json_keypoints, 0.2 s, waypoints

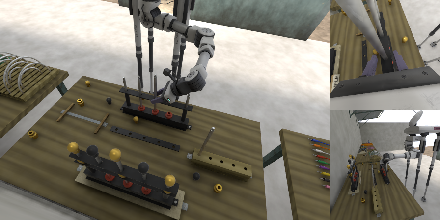R 711 201 985, 0 -73 -68, -100 0 0, 45. Base. Camera 1213 374 1556, -61 -15 -78, -30 95 5
{"arm": {"points": [711.2, 288.4, 1067.4, 744.0, 200.7, 985.4, 678.6, 200.6, 985.6]}, "base": [0.0, 0.0, 0.000]}

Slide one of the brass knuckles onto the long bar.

{"arm": {"points": [710.3, 302.0, 1092.4, 747.8, 214.7, 1010.4, 674.4, 213.9, 1010.6]}, "base": [0.0, 0.2, 0.000]}
